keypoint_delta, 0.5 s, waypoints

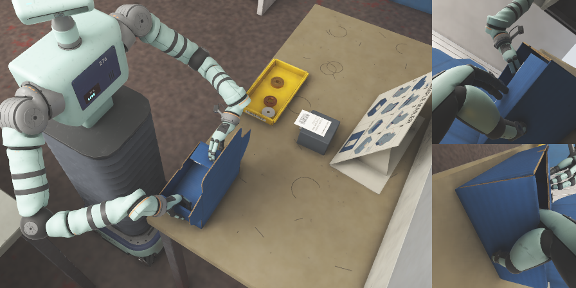R -99 1143 501, 42 86 -28, 55 0 83, 3, tips 11 32 103, 18 48 104, 2 49 103. L 7 1090 700, -8 87 -49, 46 47 75, 48, tips 13 -10 104, 18 -70 106, 3 -71 105. Base. Camera 2063, 0 83 56, 100 0 0

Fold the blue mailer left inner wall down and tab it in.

R499507499506497503501497495t507534479i498479489m502488494 L474518485559491521565526529t500492499i500507499m500505500 B500500500
